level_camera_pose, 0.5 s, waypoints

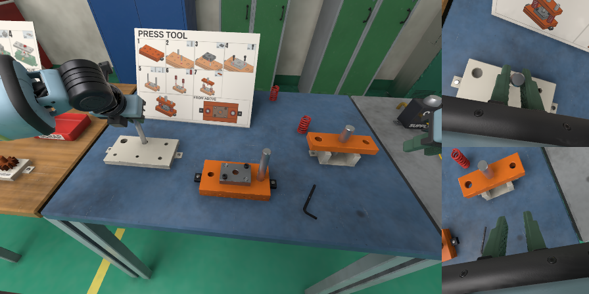R 368 257 250, 14 84 52, 97 0 -26, 24. L -244 348 453, 1 81 59, 100 0 -2, 16. Base. Head 7 46. Camera 457, 0 72 70, 100 0 0
R592564312514584552597500474024 L439587363501581559600500498016 B500500500 E500500

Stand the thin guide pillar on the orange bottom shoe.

L457577352511581558598499482000 E499500
